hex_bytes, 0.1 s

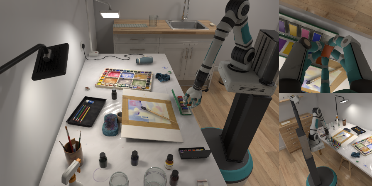R 370 817 1122, -15 98 9, -52 0 -85, 26, tips 0 -18 146, 24 -9 147, 13 17 146, -15 19 147, -18 -6 145. Base. Camera 891, 2 55 84, 100 -3 0

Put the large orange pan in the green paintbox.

7F381985A800800800ED8800800800800800800800800800800800800800800800800800800
